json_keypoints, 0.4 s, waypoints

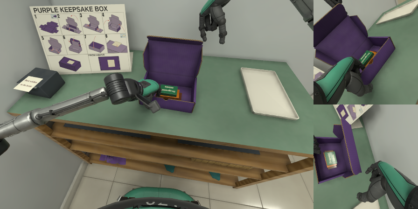R 579 -160 246, -22 -31 -93, 84 43 -34, 43, tips 15 7 125, 15 87 126, 6 43 75, -10 40 66, -22 39 60. L 459 36 45, 13 -7 -99, -84 52 -15, 25, tips 15 -19 124, 16 -75 126, 6 -43 73, -10 -40 66, -22 -39 60. Base. Head 3 47. Camera 116 4 471, 61 3 -79, 5 -100 0
{"right": {"points": [605.8, -123.5, 356.8, 552.9, -173.9, 256.5, 605.5, -146.9, 235.0], "thumb": [14.7, 6.8, 124.8], "index": [15.2, 86.6, 125.5], "middle": [6.1, 43.0, 74.7], "ring": [-9.8, 40.2, 66.3], "little": [-21.5, 39.1, 60.0]}, "left": {"points": [442.5, 45.1, 164.1, 439.9, 48.0, 42.0, 477.6, 24.6, 48.9], "thumb": [15.0, -19.0, 124.2], "index": [15.5, -75.1, 125.5], "middle": [6.2, -42.8, 73.3], "ring": [-9.8, -40.2, 66.0], "little": [-21.5, -39.3, 59.6]}, "base": [0.0, 0.0, 0.000], "head": [0.050, 0.822]}

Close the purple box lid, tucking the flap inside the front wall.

{"right": {"points": [619.9, -21.0, 335.9, 586.7, -109.3, 255.4, 625.4, -71.9, 222.9], "thumb": [14.7, 7.0, 124.3], "index": [15.1, 87.1, 125.3], "middle": [6.1, 43.2, 75.5], "ring": [-9.9, 40.2, 66.7], "little": [-21.3, 39.2, 59.4]}, "left": {"points": [443.9, 45.6, 150.0, 437.8, 48.8, 28.0, 476.4, 25.1, 34.0], "thumb": [15.2, -18.8, 124.1], "index": [15.4, -74.9, 125.5], "middle": [5.6, -44.6, 82.5], "ring": [-9.9, -40.0, 65.2], "little": [-21.4, -38.6, 59.1]}, "head": [0.052, 0.822]}
